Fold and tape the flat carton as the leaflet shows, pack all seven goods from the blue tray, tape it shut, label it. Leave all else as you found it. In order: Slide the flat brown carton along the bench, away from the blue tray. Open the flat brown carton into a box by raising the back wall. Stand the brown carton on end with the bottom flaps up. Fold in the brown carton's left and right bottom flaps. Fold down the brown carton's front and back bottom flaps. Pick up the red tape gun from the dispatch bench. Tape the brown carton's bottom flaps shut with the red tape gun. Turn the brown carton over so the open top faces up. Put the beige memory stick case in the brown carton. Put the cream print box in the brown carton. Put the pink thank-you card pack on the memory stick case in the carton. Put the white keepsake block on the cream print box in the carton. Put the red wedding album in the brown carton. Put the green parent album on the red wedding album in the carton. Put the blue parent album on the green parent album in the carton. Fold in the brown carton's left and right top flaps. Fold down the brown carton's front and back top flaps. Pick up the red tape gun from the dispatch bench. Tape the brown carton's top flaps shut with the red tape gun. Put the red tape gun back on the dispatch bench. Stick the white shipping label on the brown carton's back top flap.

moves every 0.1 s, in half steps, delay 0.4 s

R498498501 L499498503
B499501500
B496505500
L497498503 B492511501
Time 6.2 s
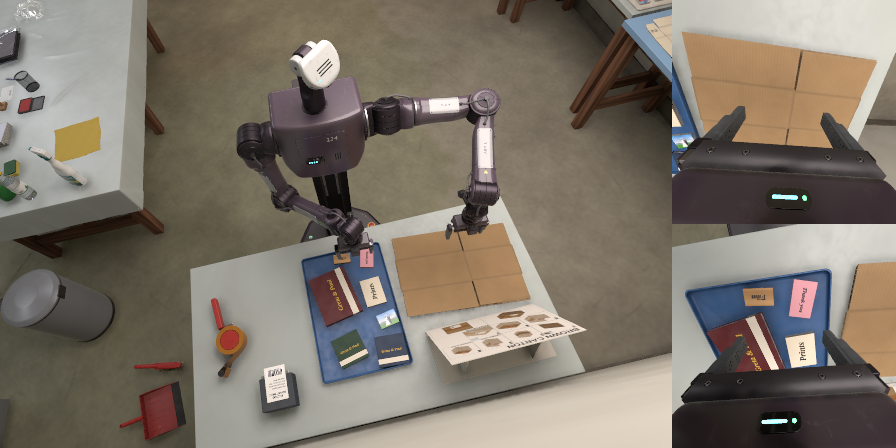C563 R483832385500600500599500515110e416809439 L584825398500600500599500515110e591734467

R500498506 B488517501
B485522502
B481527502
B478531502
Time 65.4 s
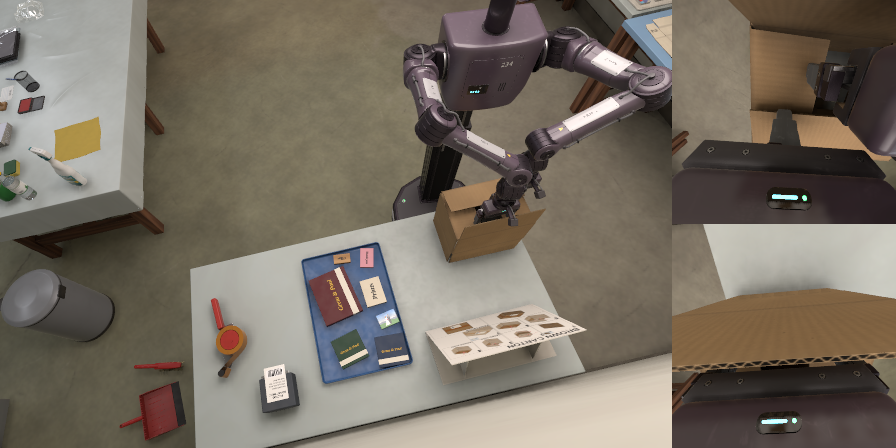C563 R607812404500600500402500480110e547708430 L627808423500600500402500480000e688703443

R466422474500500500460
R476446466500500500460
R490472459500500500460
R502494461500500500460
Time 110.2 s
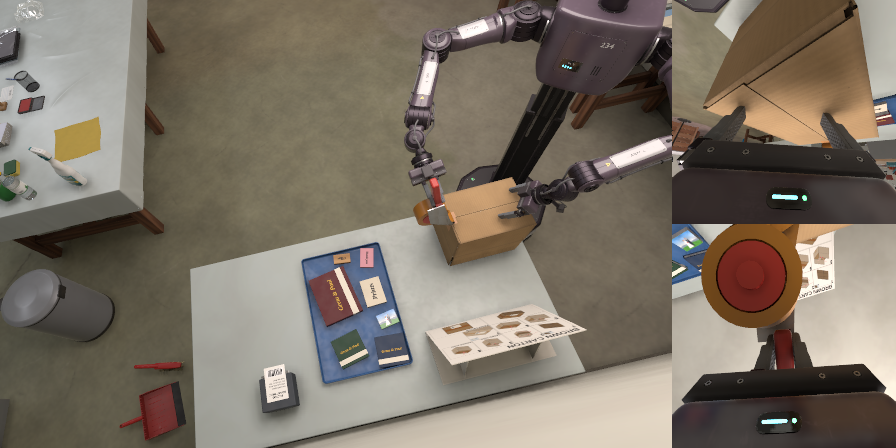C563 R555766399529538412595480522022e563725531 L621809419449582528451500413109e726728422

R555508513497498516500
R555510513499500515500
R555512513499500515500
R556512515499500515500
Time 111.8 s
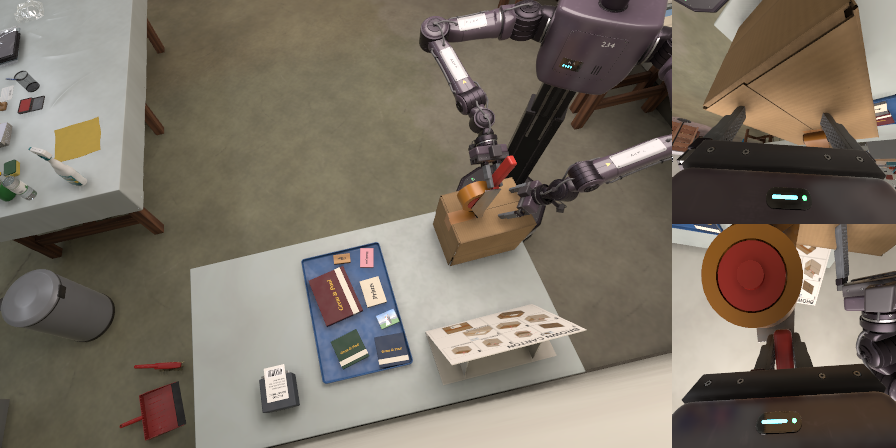C563 R600763409512537408594524522022e562722542 L622809419450582528451500413110e725728422

L503506415
L503520446
L503532478
L505524496
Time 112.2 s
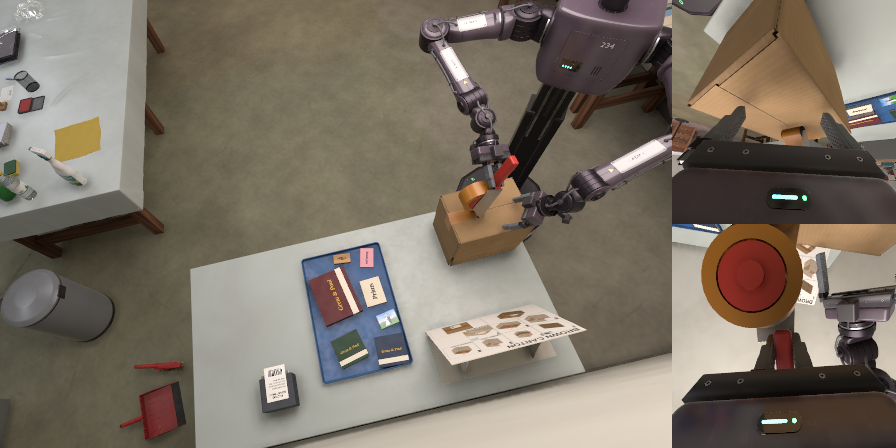C563 R600763409512537408594524522022e562722542 L621806404450582528452500412110e721725422

hold
L504514501
hold
R506510500503500501500
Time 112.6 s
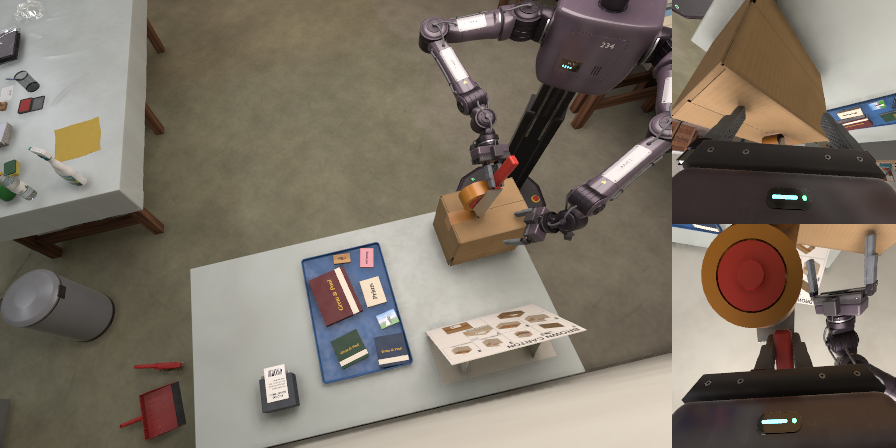C563 R600763409512537408594524522022e562722542 L621810394450582529451501413110e710727426

R532512506501500508500
R560514513500500513500
R573516517498500513500
R575516517498500513500
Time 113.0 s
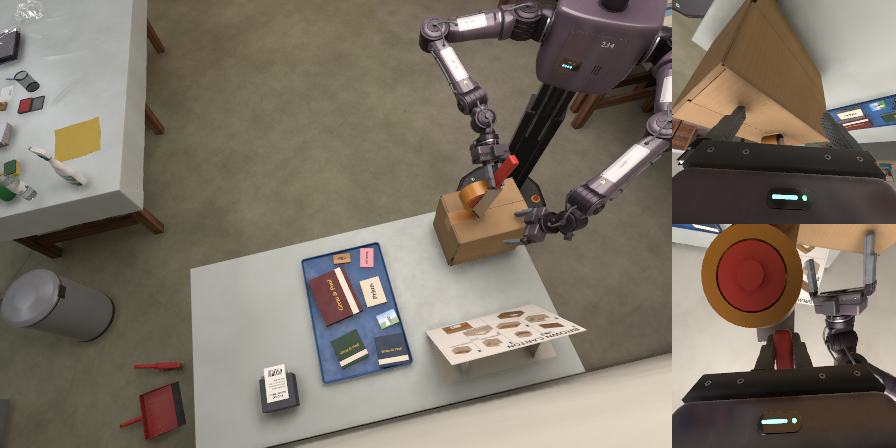C563 R600763409512537408594524522022e562722542 L621810394450581529452502412110e709727426

R575516517500500513500e505508460
R575516517500500513500e509508452
R575516517500498513500e509512452
R575516517500498513500e512516449
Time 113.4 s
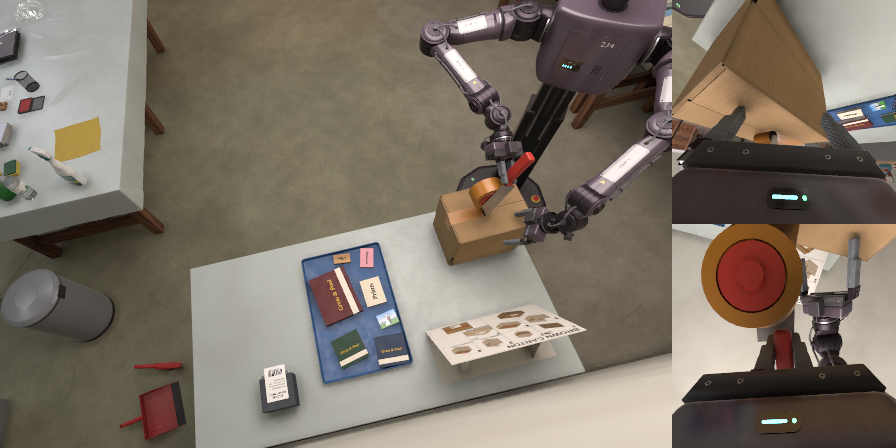C563 R612764412507536407591535521022e562724539 L621810394450581529452502412110e709727426

R575518515499498511500e518514441
R575518515498498513500e522512433
R575520517498498513500e525510426
R577520516499500511500e535502418
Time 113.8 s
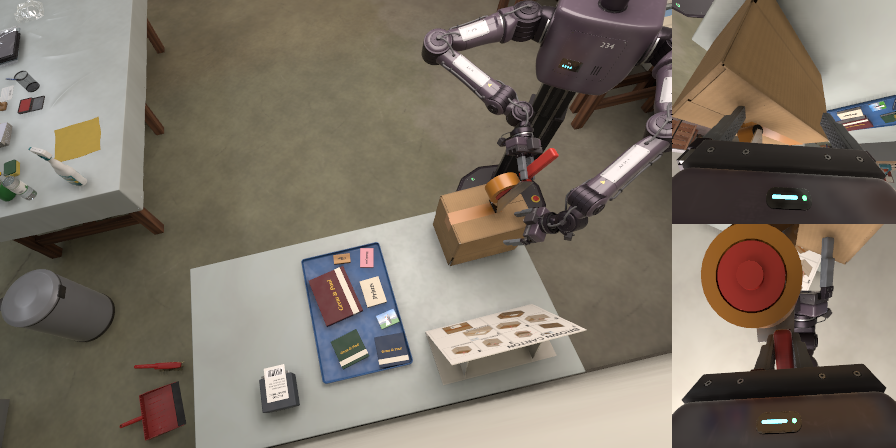C563 R627765416503534406586547520022e563725530 L621810394450581529452502412110e709728426

R577520516499500511500e546488406
R575520517499498511500e558470404
R575520517499498511500e571464406
R576522518498500513500e585466410
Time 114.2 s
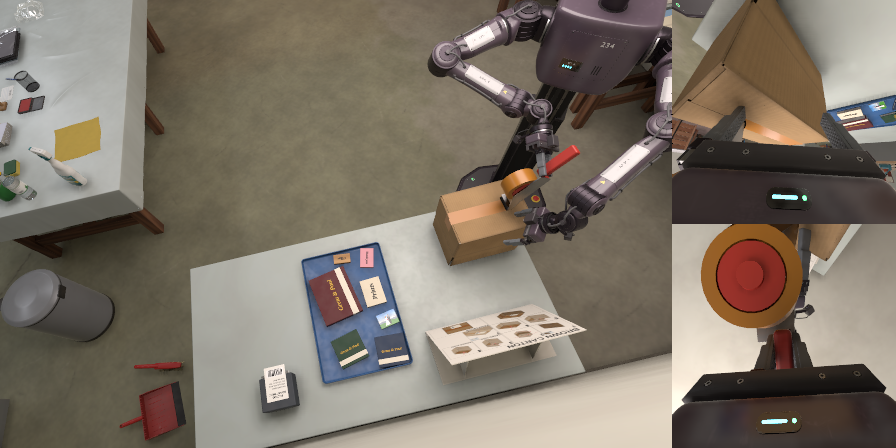C563 R643767419499531405580558518022e567727516 L621810394450581529452502412110e709728426

R573522517498500518500e588480423
R569520517496498520500
R560528515494498521500
R553538514495500523500
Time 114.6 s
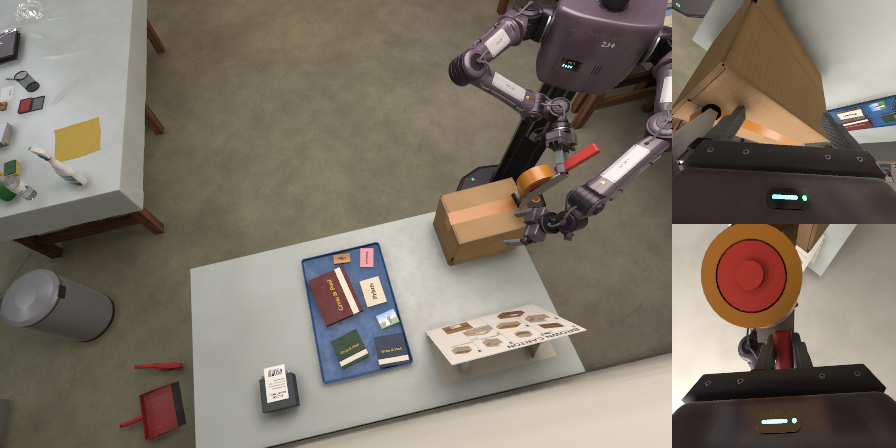C563 R658770422495529404572568516022e581717494 L621810394450581529452502412110e709727426

R539542510495500527500
R526544508494500525500
R510538503494500521500
R498532501497500516500e517518494
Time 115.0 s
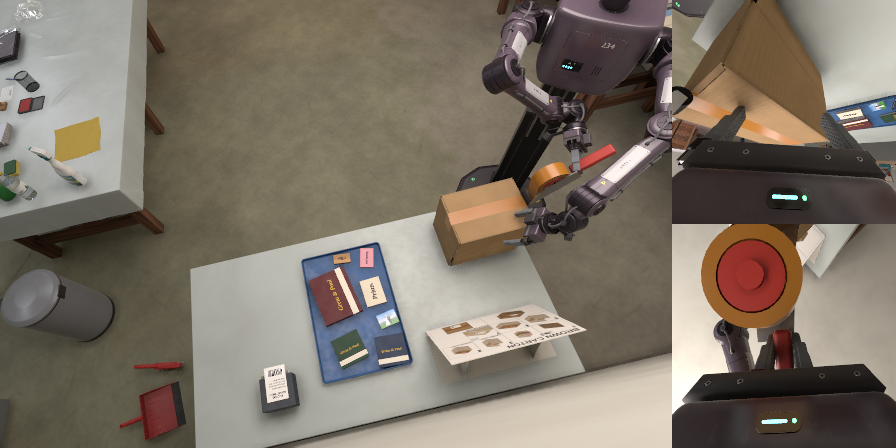C563 R672776426491524403560579514022e603712478 L621810394450581530452502412110e709728426

R491534499498500511500e505520496
R487538500e506520498 L503514503
R487542500e508522497
R489538499
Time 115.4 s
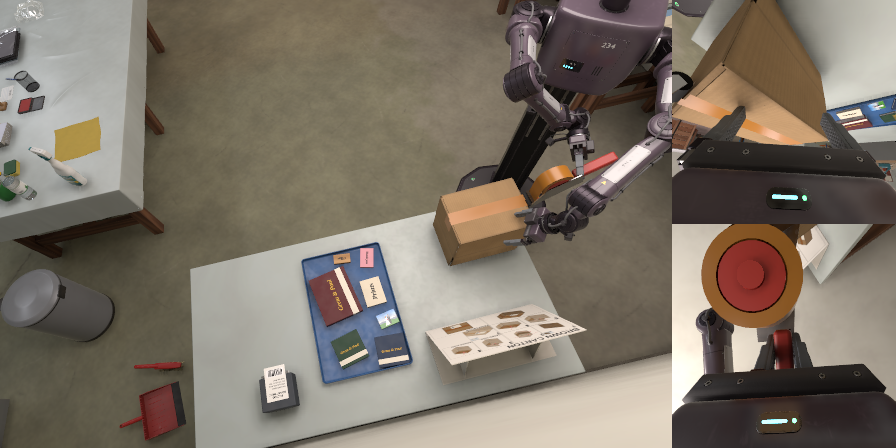C563 R678785427488519403548587511022e618716472 L621810394449581529452502412109e709728426

R491522499
R493504498 L503510503
R500492500499500504500 L504490501
R508484504500500500500 L506466498
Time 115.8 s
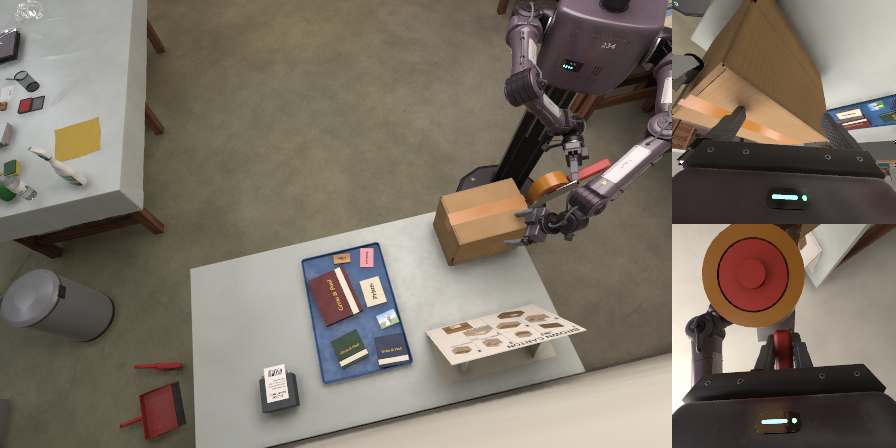C563 R677794427488519403547587511022e620721472 L621810394449581529452502412109e709728426

R517480507501500496500e484506503 L503446497
R520478510501500496500 L504440499e505464496
R518472511500500494500 L508442499
R515460507501500491500 L515444499
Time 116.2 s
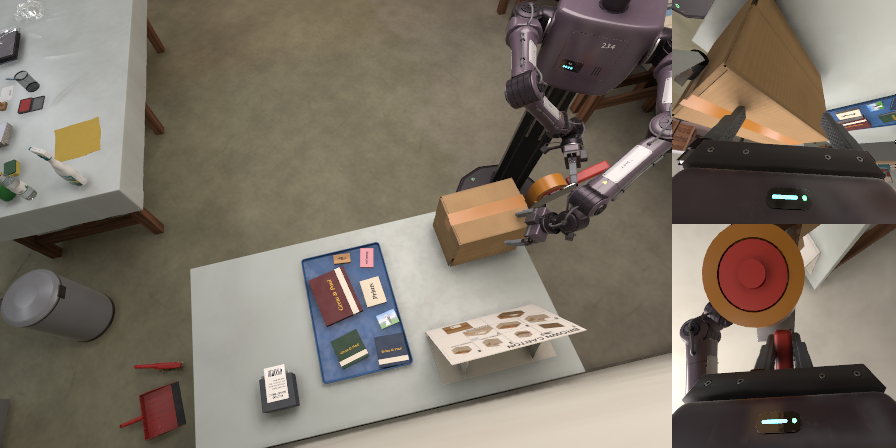C563 R678796426488519403547588512022e621723472 L622808393450582529452501412110e710727426

R506436504502500489500 L524446502
R496412501502500487500 L534446501
R494400502503500484500 L539446504
R495396504502500482500 L540444505
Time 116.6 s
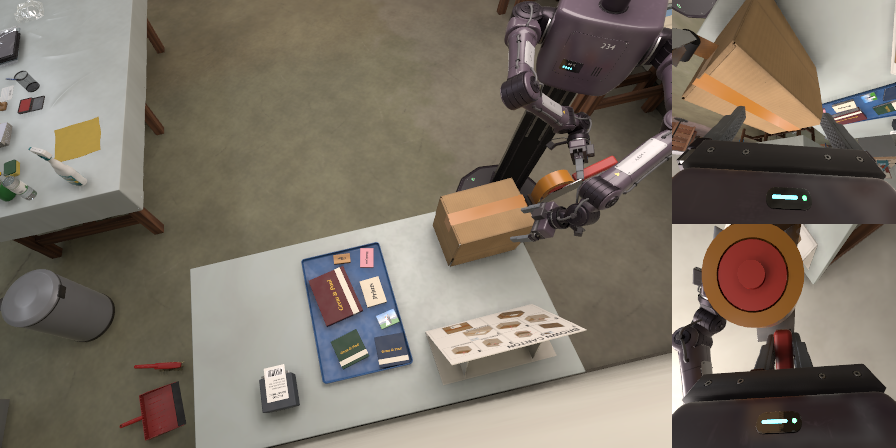C563 R682790428489521403552585513022e618724472 L623796391450582527452500412110e714719424

R495396504502500482500 L542446505
R494396502502500482500 L542446505
R494396502501500483500 L541446503
R494402502501500483500 L539450502
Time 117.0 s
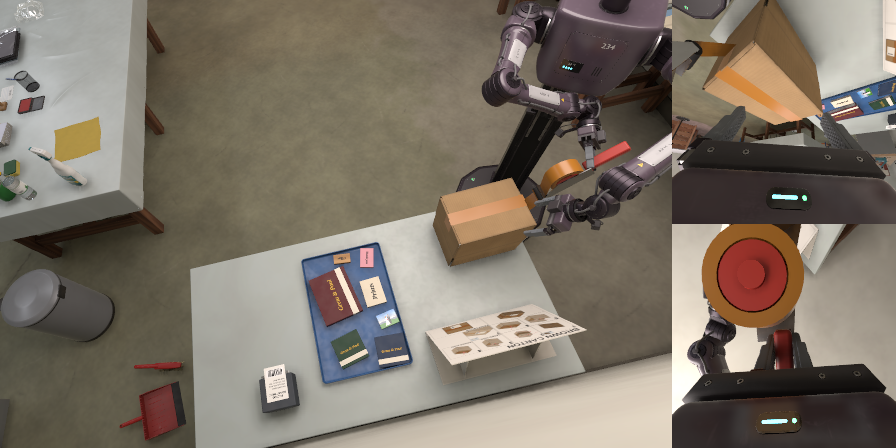C563 R682771427491527404562577516022e605723477 L630784391450582527452500412110e723712422

R496438501 L525470504
R498478501 L508490506
hold
R497498503498500501500
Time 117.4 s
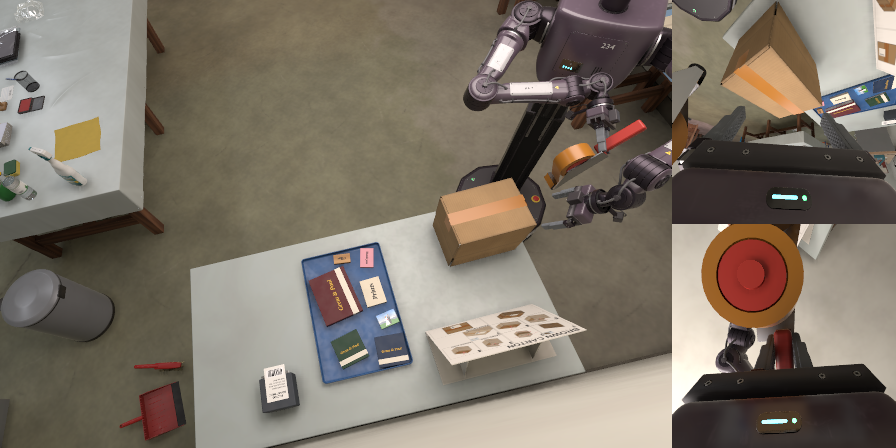C563 R680749427496530405572567518022e594736485 L639772390450582527452500412110e733706422

R498498505
L499498504
hold
R500498506
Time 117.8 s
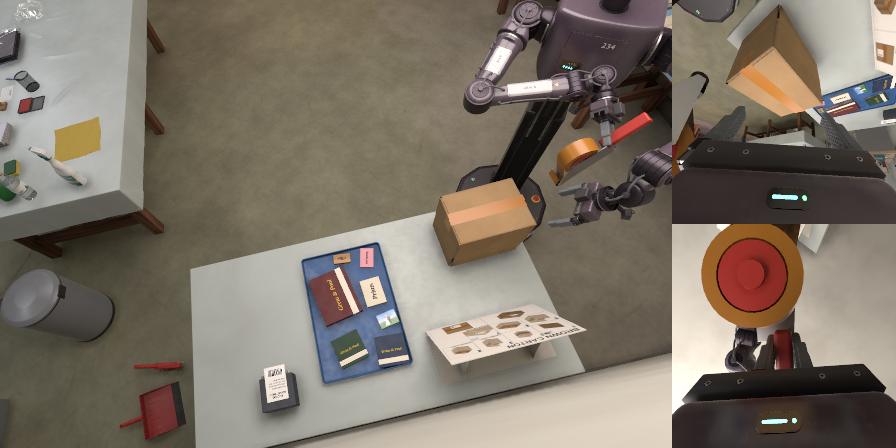C563 R680744427496530405574565518022e594742487 L642770390450582528452500412110e736704422

R498500507
hold
hold
hold
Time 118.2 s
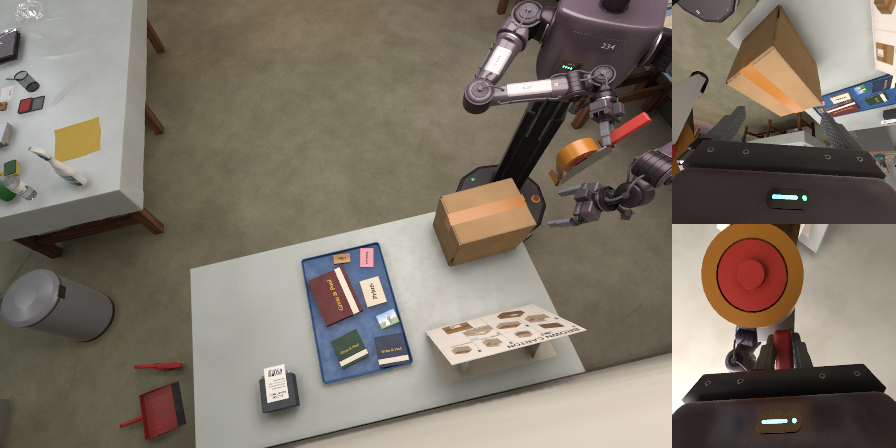C563 R680744427497530405574564518022e594742487 L641770390450582528452500412110e736704422

B501499500
B502496501
B504492502
B507488502
B510484503
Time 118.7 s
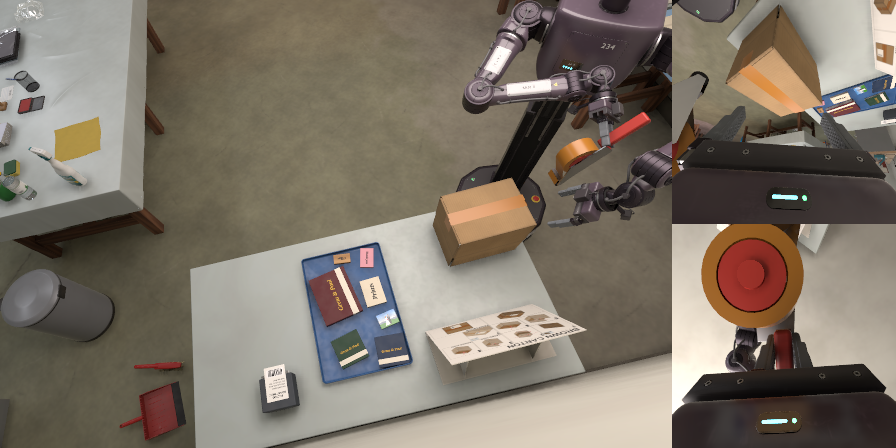C563 R680744427497530405574564518022e594741487 L641770390450582528452500412110e736704422

B512481504
B514477504
B516474505
B518471506
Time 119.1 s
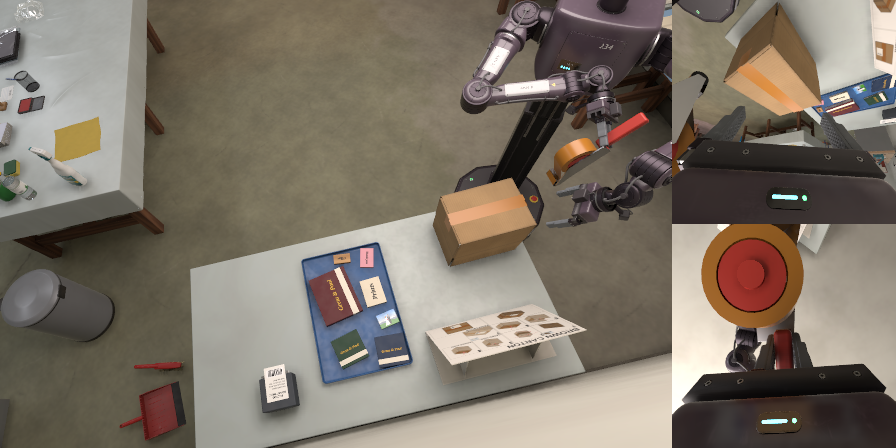C563 R677744427497530405574565518022e590742487 L639769390449582527452500412110e732704422

B520467507
B522464507
B523461508
B525458508
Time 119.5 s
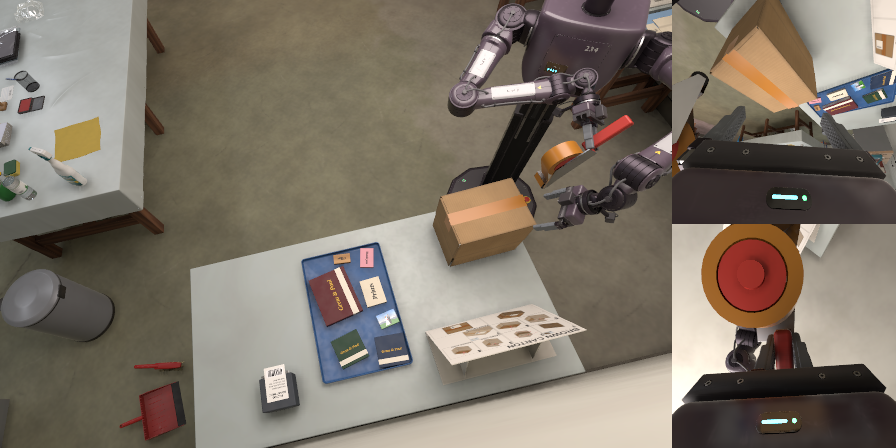C563 R666744426498530405574564519022e579742484 L629770388449582527453500412110e722704421

B527455509
B529452510
B531450510
B532448510
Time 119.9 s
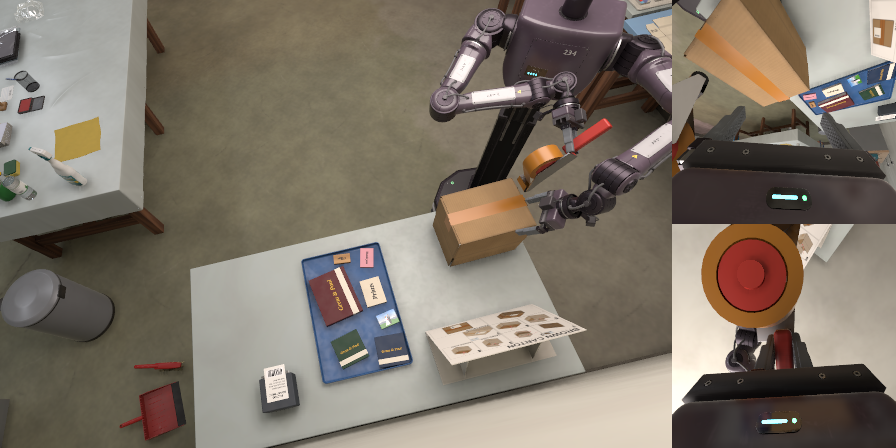C563 R651744423500530405574564521022e562742480 L614770385449582526455500410110e706704420

B533446511
B534444511
B535443512
B536442512
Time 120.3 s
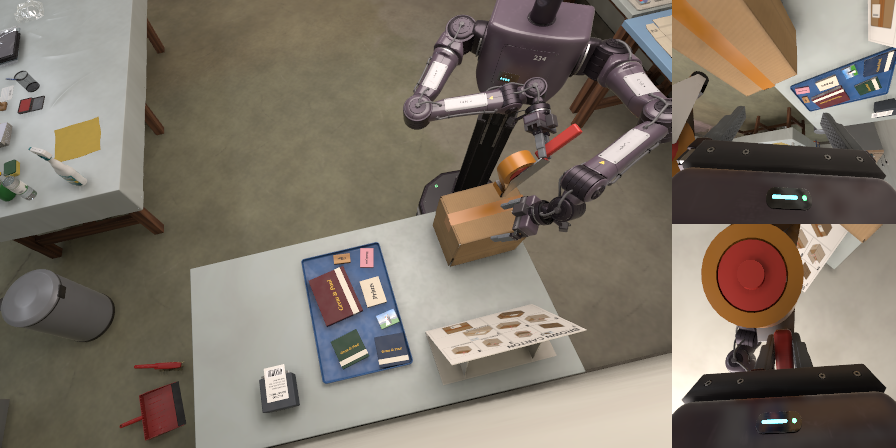C563 R629744420503530405573564523022e539742474 L594770380448582524458500409110e685704418

B537440512
B537439512
B538438513
B538438513
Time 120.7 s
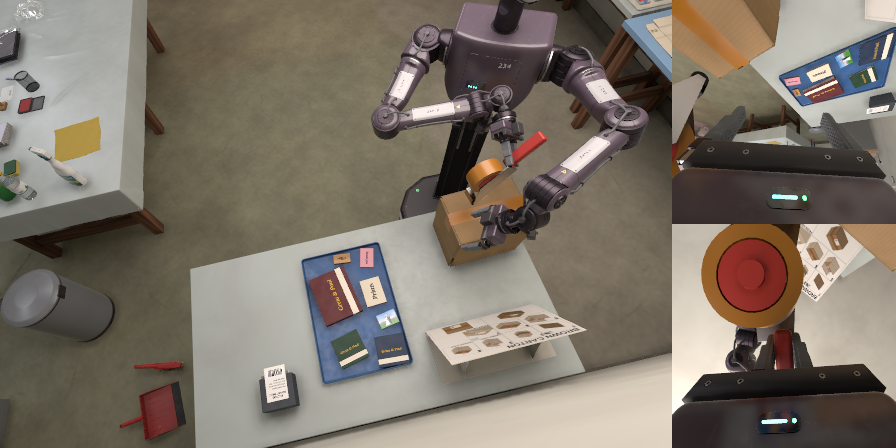C563 R604744415507530405572564525022e512742465 L570770374447582522461500408110e660704415

B538437512
B538437512
B539437513
B538438513
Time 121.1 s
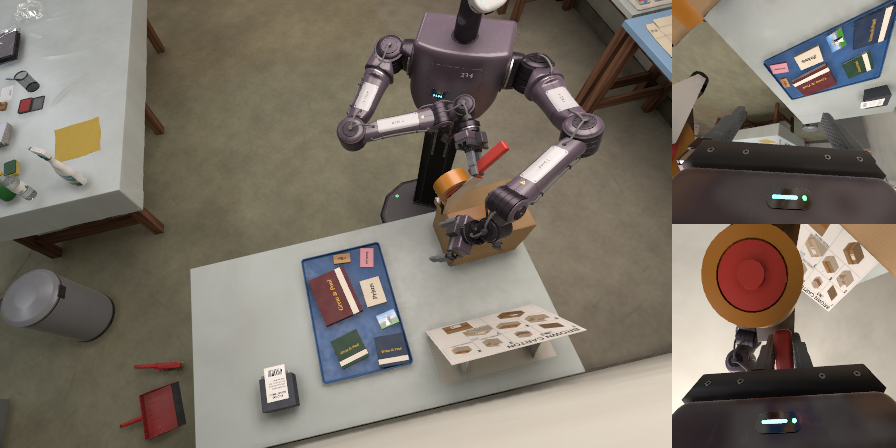C563 R578744408510530405571564528022e484742455 L545770366446582520465500406110e633704411

B537439512
B537440512
B537441512
B536442512
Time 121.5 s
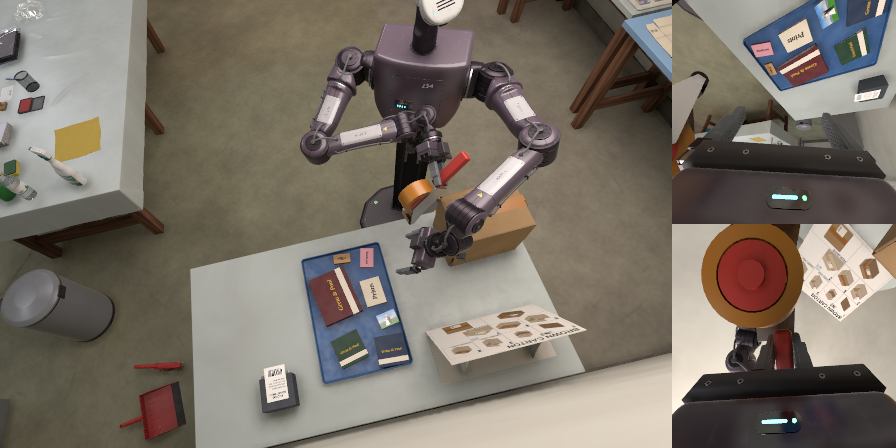C563 R550744400514530406570564531022e454742443 L519770357446582518469500405110e606704405

B534443511
B534444511
B533447511
B531449510
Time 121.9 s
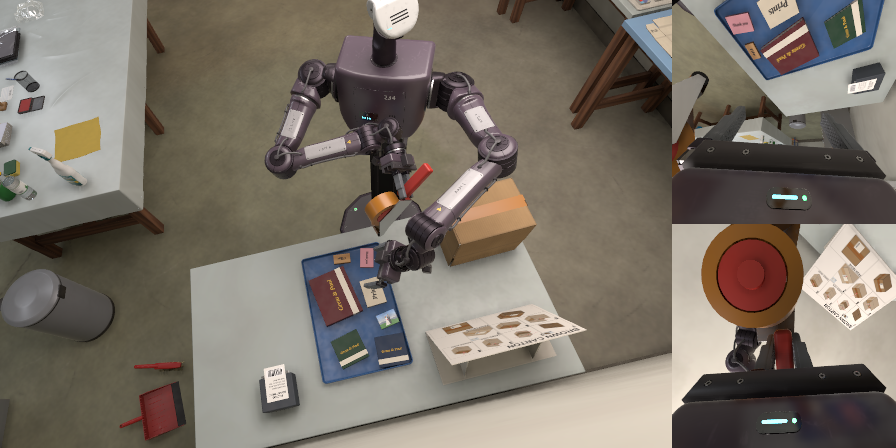C563 R523744392518530406569564534022e426741431 L494770347445582516472500404110e579704398

R501498504 B529451510
B528454510
B527457509
B525459508
